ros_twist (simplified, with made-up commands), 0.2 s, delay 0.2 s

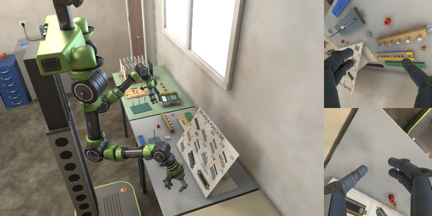R 384 -431 892, 0 0 -100, -71 70 0, 38, tips 0 -28 146, 12 27 147, -12 27 147. L 482 188 1014, 16 -58 -80, 56 72 -41, 90, tips 0 54 146, 12 -53 147, -12 -53 147. Base. Camera 104 -1169 1935, 24 78 -57, 95 -30 -2

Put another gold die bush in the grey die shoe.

right_twist: {linear: {x: 0.000, y: 0.000, z: 0.000}, angular: {x: 0.00, y: 0.00, z: 0.00}}
right_gripper: {position: 0.038}
right_thumb: {thumb_x: 0.000, thumb_y: 0.000, thumb_z: 0.000}
right_index: {index_x: 0.000, index_y: 0.000, index_z: 0.000}
right_middle: {middle_x: 0.000, middle_y: 0.000, middle_z: 0.000}
left_twist: {linear: {x: 0.127, y: 0.038, z: -0.096}, angular: {x: 0.52, y: -0.06, z: -0.40}}
left_gripper: {position: 0.058}
left_thumb: {thumb_x: 0.000, thumb_y: -0.032, thumb_z: 0.000}
left_index: {index_x: 0.000, index_y: 0.033, index_z: 0.000}
left_middle: {middle_x: 0.000, middle_y: 0.033, middle_z: 0.000}
cmd_vel: {linear: {x: 0.000, y: 0.000}, angular: {z: 0.00}}
